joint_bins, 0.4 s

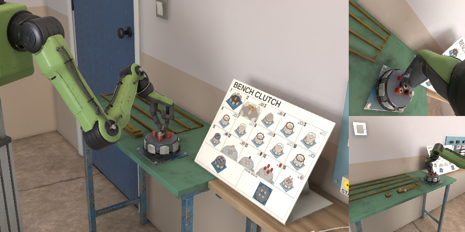R joints -2 34 123 -100 41, 414 -376 99, -14 -18 -97, 78 -62 0, 1, tips 15 35 124, 16 56 127, 6 44 71, -10 40 63. Torso joints 714. Base. Camera -976 -1258 844, 79 47 -40, 52 -86 1

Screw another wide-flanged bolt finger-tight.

131 128 126 117 170 0 129 131 126 129 124 126 128 128 127 128 129 127 128 128 128 128
